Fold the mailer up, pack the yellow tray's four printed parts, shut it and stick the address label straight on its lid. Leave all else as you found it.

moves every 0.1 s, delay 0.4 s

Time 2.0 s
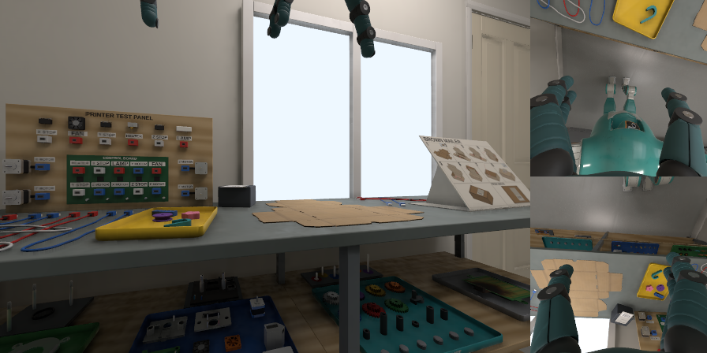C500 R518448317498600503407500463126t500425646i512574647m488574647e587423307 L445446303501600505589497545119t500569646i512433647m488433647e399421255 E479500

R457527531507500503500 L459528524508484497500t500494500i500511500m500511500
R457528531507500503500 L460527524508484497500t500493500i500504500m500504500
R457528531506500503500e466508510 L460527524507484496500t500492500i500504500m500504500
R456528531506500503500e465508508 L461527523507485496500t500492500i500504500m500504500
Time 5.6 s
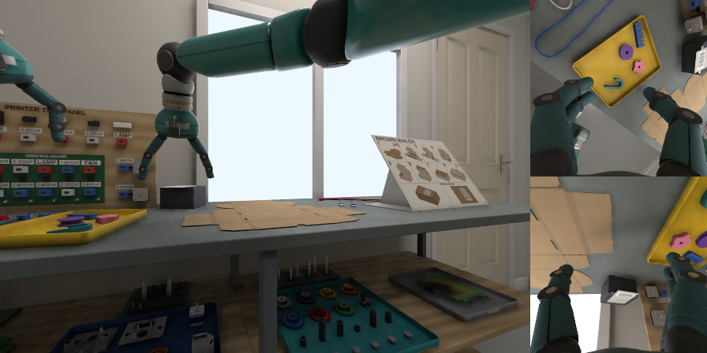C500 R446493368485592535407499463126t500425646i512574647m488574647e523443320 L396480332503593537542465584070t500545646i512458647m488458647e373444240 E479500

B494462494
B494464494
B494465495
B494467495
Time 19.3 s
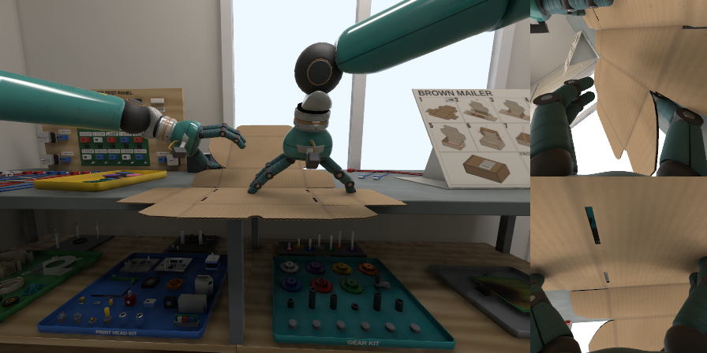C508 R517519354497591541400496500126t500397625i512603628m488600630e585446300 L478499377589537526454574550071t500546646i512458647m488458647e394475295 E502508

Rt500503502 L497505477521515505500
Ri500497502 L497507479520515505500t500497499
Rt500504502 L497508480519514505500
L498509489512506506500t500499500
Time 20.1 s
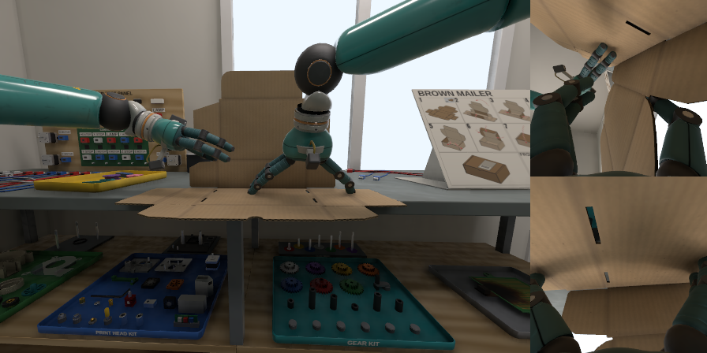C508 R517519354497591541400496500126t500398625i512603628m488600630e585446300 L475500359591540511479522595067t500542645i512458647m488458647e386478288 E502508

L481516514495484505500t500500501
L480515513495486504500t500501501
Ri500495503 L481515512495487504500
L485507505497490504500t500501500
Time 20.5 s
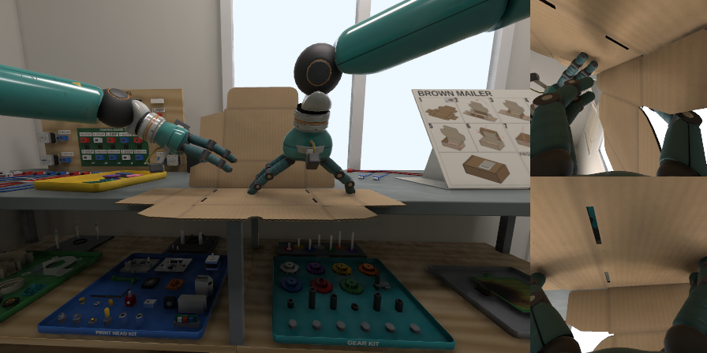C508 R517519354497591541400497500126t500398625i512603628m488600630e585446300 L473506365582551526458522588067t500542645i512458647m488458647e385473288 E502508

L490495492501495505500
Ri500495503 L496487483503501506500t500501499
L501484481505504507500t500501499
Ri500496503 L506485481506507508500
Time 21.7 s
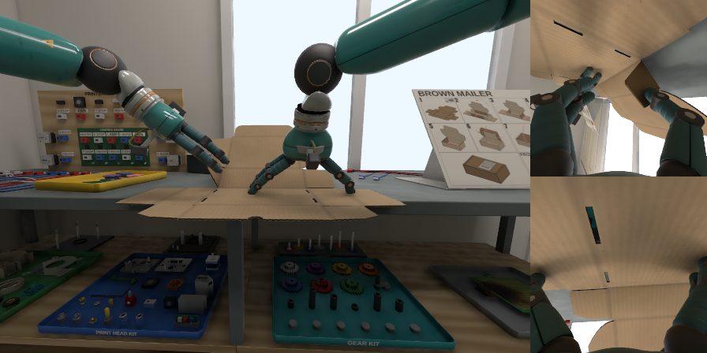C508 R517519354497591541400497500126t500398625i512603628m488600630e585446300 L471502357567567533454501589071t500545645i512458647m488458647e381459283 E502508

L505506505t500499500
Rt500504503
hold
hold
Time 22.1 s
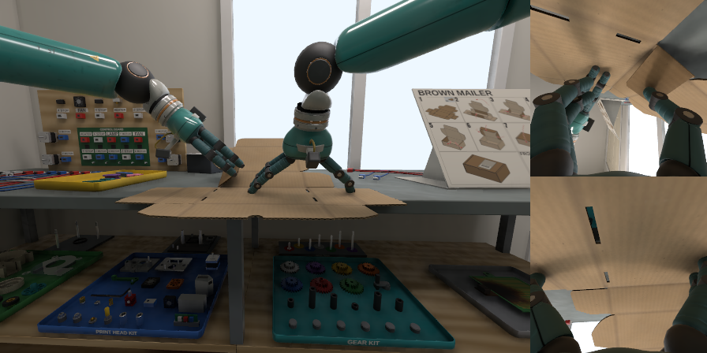C508 R517518354497591541400496500126t500398625i512603628m488600630e585445300 L480505359572567518475500597069t500544646i512458647m488458647e389463292 E502508

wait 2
Rt500504503i500495504 L500502502
L500503503
Lt500501500
Rt500505503
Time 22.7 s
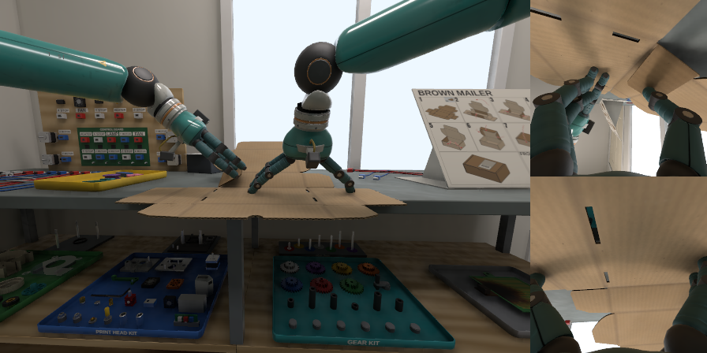C508 R517518354497591541400496500126t500398625i512603628m488600630e585445300 L481505360572567518476500597069t500543646i512458647m488458647e391464293 E502508

hold
Rt500506505i500492505m500496502 L499500501t500497500i500503500m500503500
Rt500512510i500485509m500487508 L494495498500496500500t500488500i500512500m500512500
Ri500486509m500487508 L489488495500491500500t500493499i500505499m500505499
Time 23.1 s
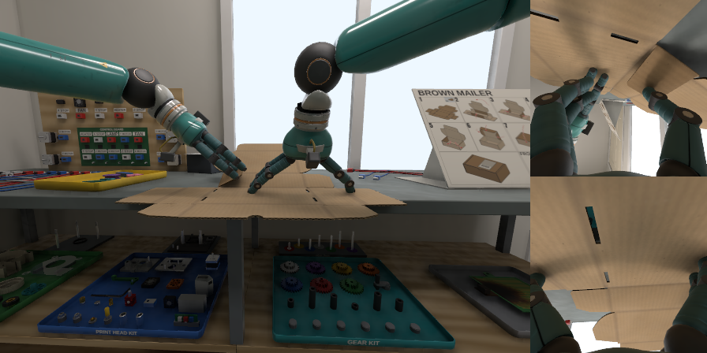C508 R517518354497591541400497500126t500398625i512603628m488600630e585445300 L481506360572567517476500597069t500543646i512458647m488458647e391465293 E502508

Ri500486509m500488509 L483480494500488500500t500480496i500515497m500515497
R501512500t500512510i500487509m500488508 L480475495500487500500t500469490i500524494m500524494
R501501499t500512510m500487508 L480472498500488500500t500467488i500527493m500527493
R502489499499501499500t500500499m500484508 L482473501500491501500t500509503i500496502m500496502
R504484498497503503500t500497496i500488507m500485506 L490483501503504505500
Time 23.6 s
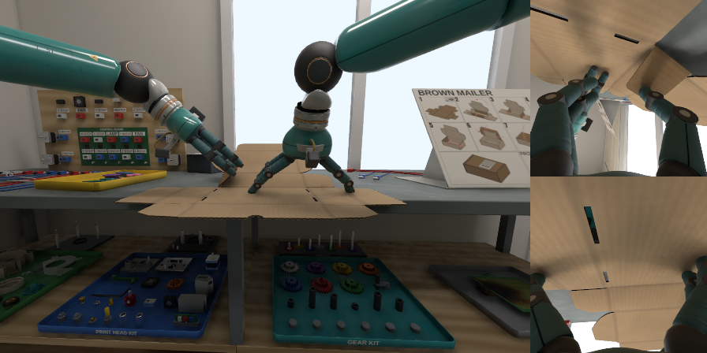C508 R517518354496591541400496500126t500398626i512600630m488591636e585445300 L478503359571567522470500595054t500536646i512465647m488465647e388462290 E502508

R506485495496505507500i500492505m500488503 L501494499508518511500
R507490493495507510500i500489507m500488501 L507500498511525514500
R507495492494507511500i500488507m500488500 L508501499512528515500
R507496492494507511500i500487507m500489500 L507501499513528516500e518495516
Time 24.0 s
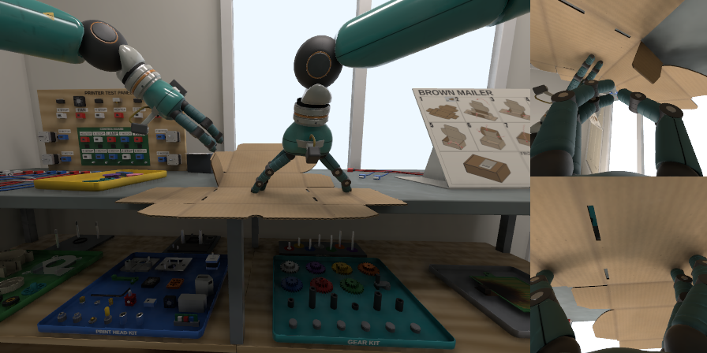C508 R517516353497591540400497501126t500405632i512593635m488579644e585444299 L470491357566567534454499589005t500508637i512486642m488486642e381454282 E502508

R508497492494507510500i500487504m500489500 L508501498513528516500
R508496492494507511500i500489502m500489500 L508501497512528516500
R508497492494507511500i500488500m500489500 L507502498512528516500
R508497493494507511500i500489500m500489500 L508501498512528516500
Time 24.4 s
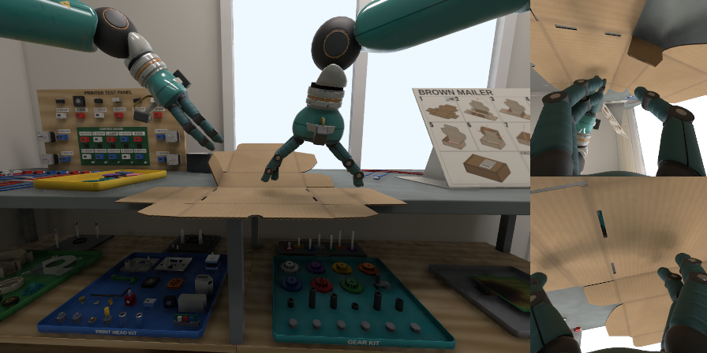C508 R520511350488593534402484510126t500399626i512581643m488563647e592444296 L471490357561575524487480597044t500531645i512470646m488470646e386454287 E502508

R508497493494507510500i500489500m500488500 L508501497512528516500
R508497492494507510500i500488500m500495500 L508501497512528515500
R507497492494507511500i500488500m500495500e517501487 L507501497512528515500
R508497492494508511500i500489500m500497500 L507501497512527516500
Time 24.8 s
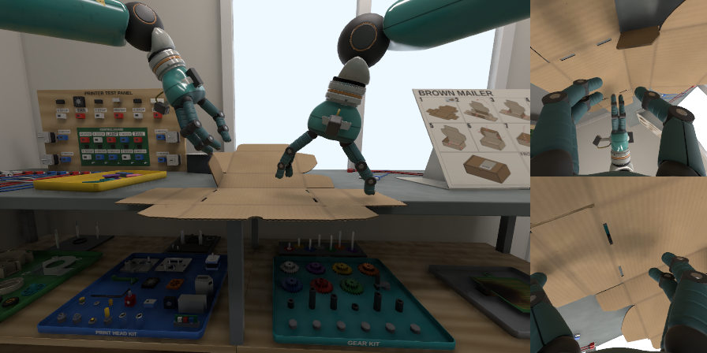C508 R523510347476593528407470523126t500399626i512566647m488550647e601446292 L474491355550586515534465587045t500532645i512470646m488470646e394452294 E502508

R508497492495507511500i500488500 L508501497513528516500
R508498492495507511500t500503503i500497500m500497500 L509501497512528516500e515490505
R508498492494507511500t500515511i500489500m500486498 L508502497512528516500
R507497492494507511500t500526515i500480497m500476494 L508502497512528515500
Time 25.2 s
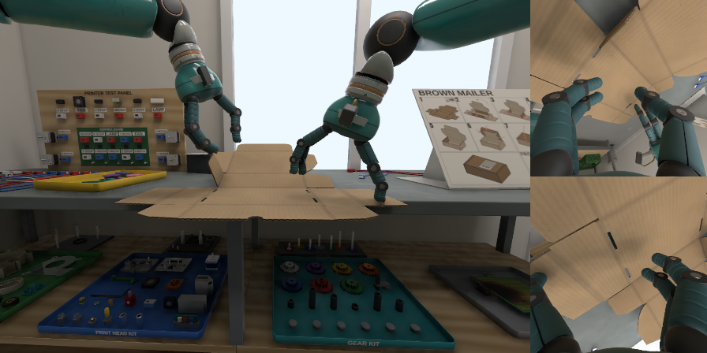C508 R526508343464591523416458535126t500399626i512552647m488541647e608447287 L477492354534593513574465558045t500532645i512470646m488470646e402450299 E502508

R507497493494507511500t500531515i500475495m500474493 L507503496512528515500
R508496493494508511500t500546516i500473493 L508507496512527515500
R508497492494507511500t500510505i500511502m500519504 L510515496511525514500
R508497492495507511500t500513501i500518504 L511529497507517510500
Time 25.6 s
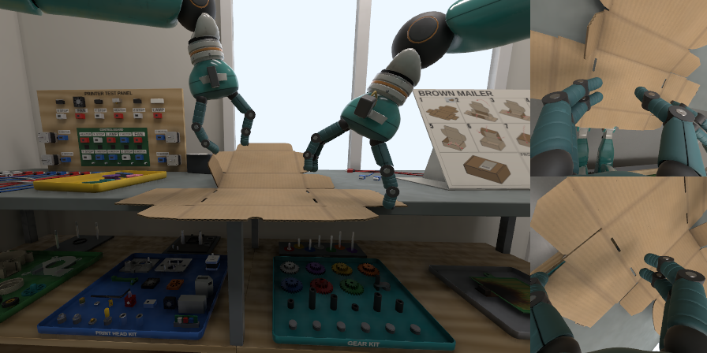C508 R530507340453586520428449548120t500402629i512543647m488536647e615449281 L480492353517597520597480516045t500532645i512470646m488470646e409447301 E502508

R508497492495507511500t500511497 L510540499503507504500
R507498492494507510500t500517498 L507541500501502501500
R507497492494507510500t500516499 L504535500e504513504
R507497492494507511500t500508499i500495499m500495499 L502527499
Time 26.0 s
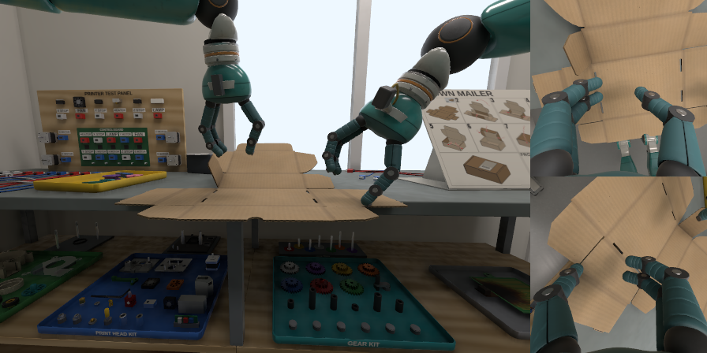C508 R533505336441579518443443560057t500443648i512518642m488515642e621451275 L483496352505595532596503474045t500532645i512470646m488470646e413446303 E502508

R507498492494507511500t500519497i500484497m500484497 L501519499
R505498495496505507500t500501500i500501500m500501500 L499513500
Rt500500501
hold
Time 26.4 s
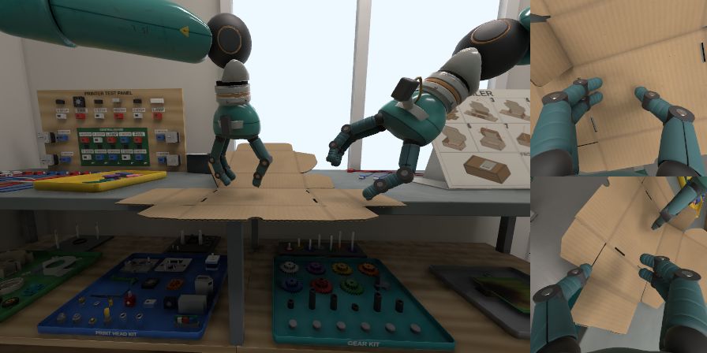C508 R536504333431570519459441570066t500455645i512537647m488537646e627452267 L487512352503594534594508467045t500532645i512470646m488470646e415453305 E502508

Lt500504502
Lm500502501
Lt500505502
R500501502
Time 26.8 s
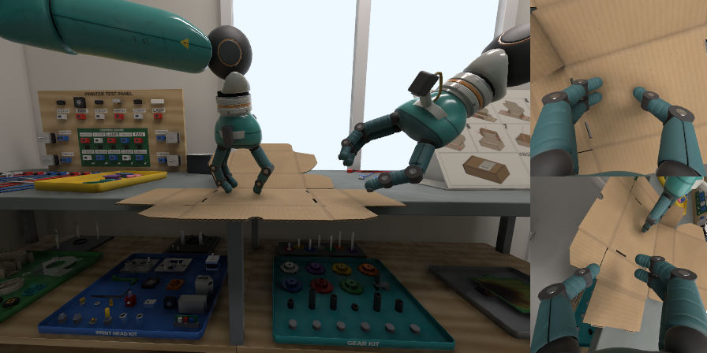C508 R538502331426564521471442576054t500463645i512533646m488533646e629453263 L487514352505593535594508467043t500529644i512470646m488468646e415454306 E502508

R500502502 Lt500506502m500502501
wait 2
Lt500507502m500502501
hold
R501500500499501502500
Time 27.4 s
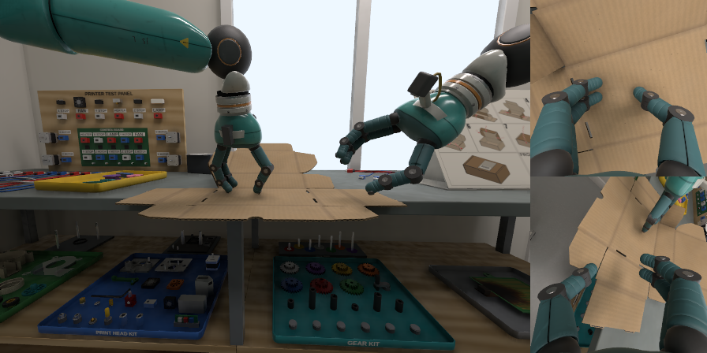C508 R538503331426564520471442576060t500461646i512538646m488537646e629453263 L487514352505594535594508467043t500530645i512470646m488469646e415454306 E502508

R504499497497504506500 Lt500507502
R507498494495506510500
R508497493494507511500 Lt500508502
R508497494494508511500 Lm500501501
R507497493494507511500
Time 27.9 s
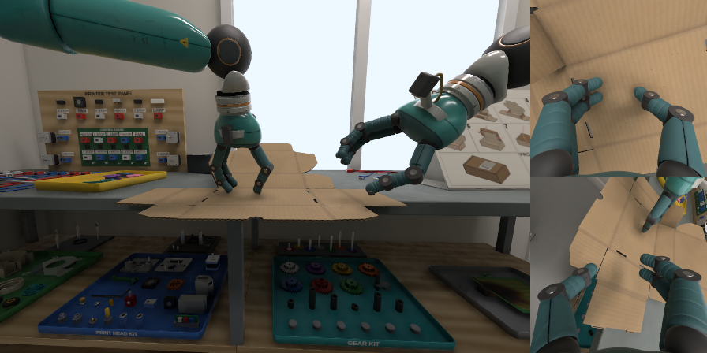C508 R538503331425562521473442577060t500461646i512538646m488537646e629453263 L487514352505594535594508467044t500530645i512470646m488470646e415454306 E502508

R507498493494507511500
R508498493494507511500 Lt500508502
R505500494495506509500e506503485
R502504496496504507500e506511489 Lt500509502
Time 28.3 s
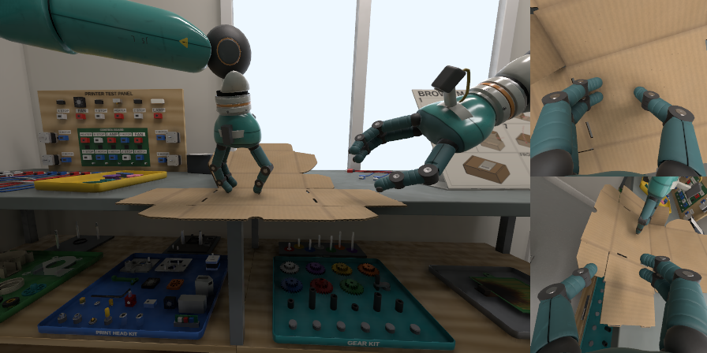C508 R541501327418552524491446584060t500461646i512538646m488537646e633453256 L487514352505594535594508467044t500531645i512470646m488470647e415454306 E502508

R500507496497503505500e505516492
R499507497498503505500e505516492 Lm500500501
R499507497498503505500e504515493
R500507497497503505500e502514495 Lt500509502
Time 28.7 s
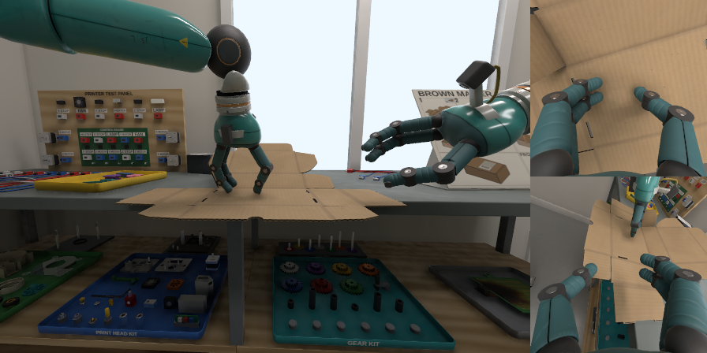C508 R544500324414542529506452588060t500461646i512538646m488537646e635454249 L487514352505594535594508467044t500531645i512470646m488470647e415454306 E502508

R500507497497503504500e503513493
R499508496497504505500e504518491 Lt500510502m500499501
R498513493495506509500e504528487
R498518489493508512500e504537481
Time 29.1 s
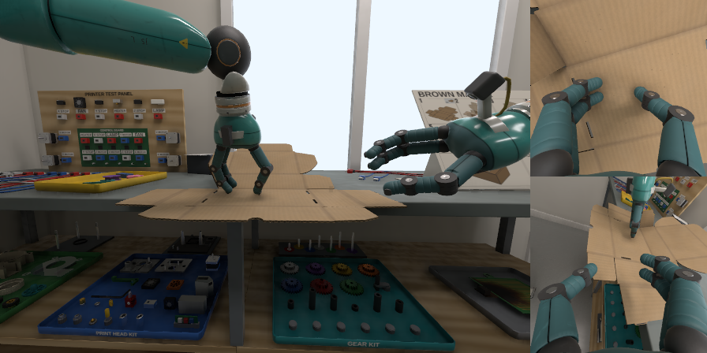C508 R544503322412536531514456589060t500461646i512538646m488537646e637461246 L487514352505594535594508467044t500531645i512470646m488470647e415454305 E502508

R499520487493509514500
R498524485491511517500e499553468
R497528482489513520500e493564458 Lt500510502
R496530482489514520500e484568453 Lm500498500
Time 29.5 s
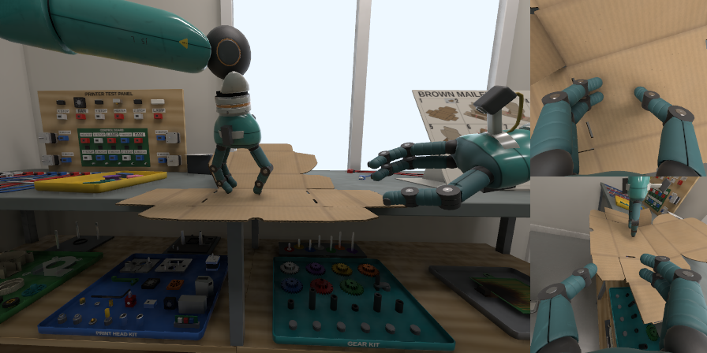C508 R543507319411529536525464590060t500461646i512538646m488537646e639469242 L487514352505594535594508467044t500531645i512470646m488470647e415454305 E502508

R493531485490512518500e476564456
R484530494494507511500e475551477
R475525502498503504500e479537499
R472514505e487522513 Lm500498501
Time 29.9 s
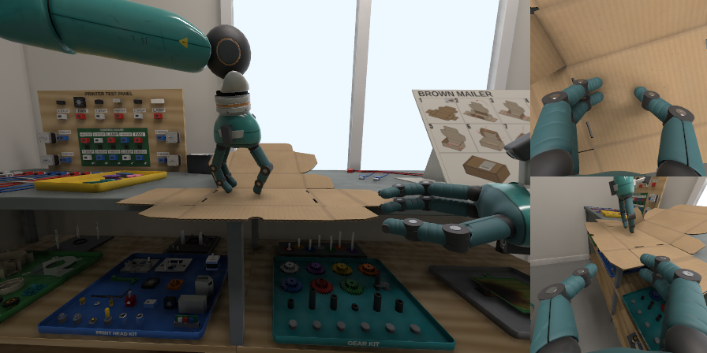C508 R542517312413511549547486587060t500461646i512538646m488537646e638491228 L487514352505594535594508467044t500531645i512470646m488470647e415454305 E502508

R477501504499499500500e496507517
R490489503499495499500e506491517
R503481502499492497500e513479515
R509477501498490496500
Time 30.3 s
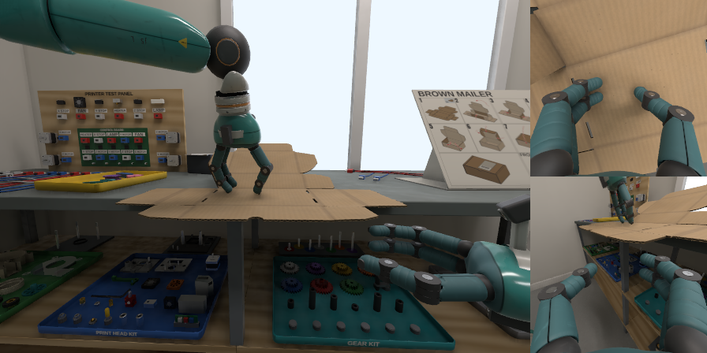C508 R535528310418503557557500582060t500461646i512538646m488537646e628514217 L487514352505594535594507467044t500531645i512470646m488470646e415454305 E502508

R508476500497488495500
R503474501497485493500e514465526
R498474502496483490500 Lm500497501
R491476503496483487500
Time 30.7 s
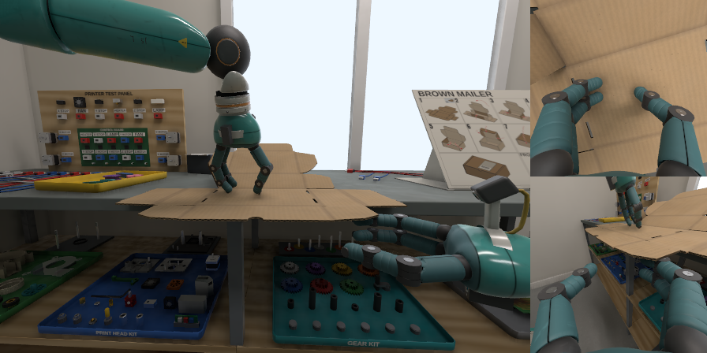C508 R532523310413506550550499587060t500461646i512538646m488537646e629512224 L487514352505594535594507467044t500531645i512470646m488470646e415454305 E502508

R485480503496484486500
R480486503496486485500
R477493503497489484500
R475498503498492482500
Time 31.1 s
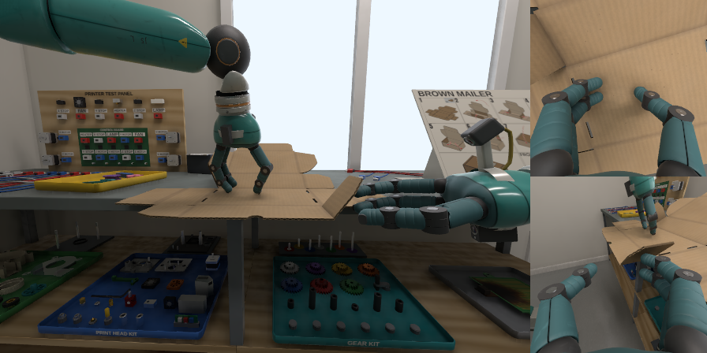C508 R532512310406519528529499596060t500461646i512538647m488537646e635496235 L487514352505594535594507467044t500531645i512470646m488470646e415454305 E502508

R475502503499494482500
R478506503499497484500
R483508503499499487500
R491505502499500493500 Lt500510501
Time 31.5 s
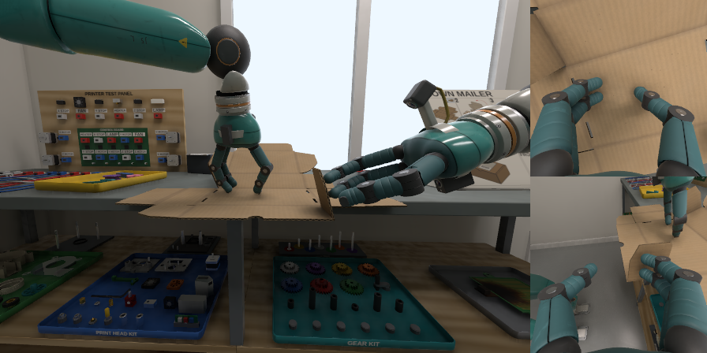C508 R522507310410542509510500600060t500461646i512538647m488537646e634481255 L487514352505594535594507467044t500531645i512470646m488470646e415454305 E502508

Rm500501501
Lm500496501
R500501501500500500500 L500513500t500509502
hold
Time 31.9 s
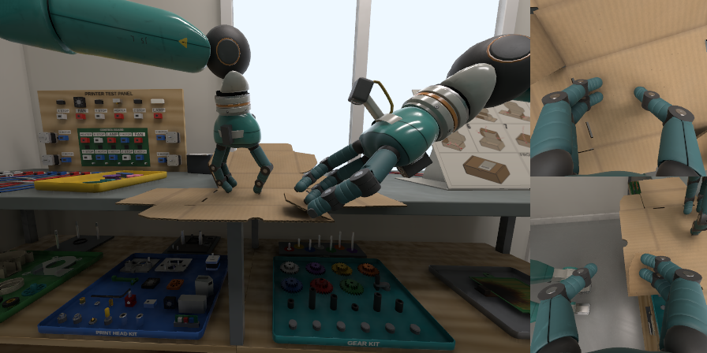C508 R514510310421561505506500600060t500461646i512538647m488537646e626477270 L487514352505594535594507467044t500531645i512470646m488470646e415454305 E502508

hold
R509495502500500506500m500501500 Lm500496502
R518490503500501513500 L499514500
R528489503501504517500
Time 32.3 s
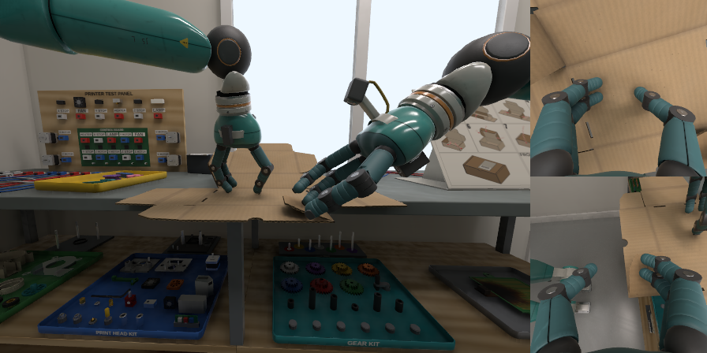C508 R514510310421561505506500600061t500461646i512538647m488538647e625476271 L487514352505594535594508467044t500531645i512470646m488470646e415454306 E502508

R534491502502505518500
R537495501502505516500
R536498503502505513500m500499500
R527500516502505506500
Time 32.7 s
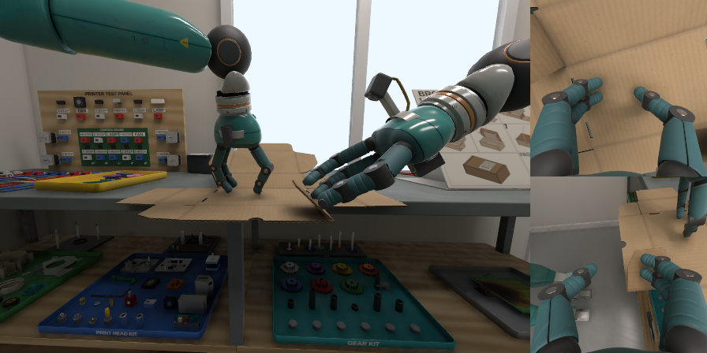C508 R519507311414551506507500600061t500461646i512538647m488538647e629477266 L487514352505593535594508467044t500531645i512470646m488470646e415454306 E502508

R518501533502505499500e497510505
R514500546502505494500
R515500552502505493500
R516500555503505493500
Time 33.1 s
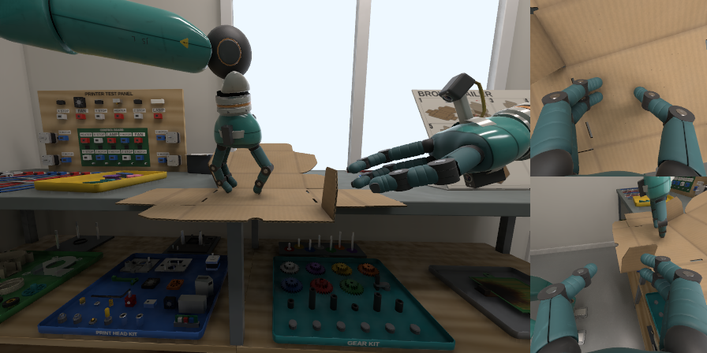C508 R534504312407532515516499599061t500461646i512538647m488538647e637479247 L487514352504593535594508467044t500530645i512470646m488469646e415454306 E502508

R517500555504506492500 Lt500510503
R517499555503506492500e486498529
R517499555503506493500e484498530
R517500556503506493500e481499531
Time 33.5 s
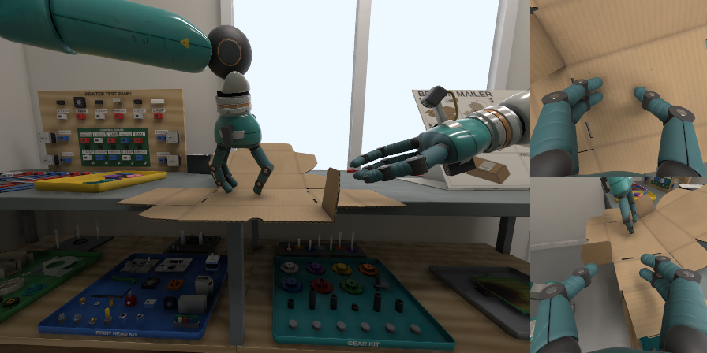C508 R541504332410538523522494597061t500461646i512538647m488538647e634482254 L487514352504593535594508467044t500530645i512470646m488470647e415454306 E502508

R516501555503506492500e479499531
R512507553503505493500e475501532
R507514551502504496500e471505532
R502519545501502498500
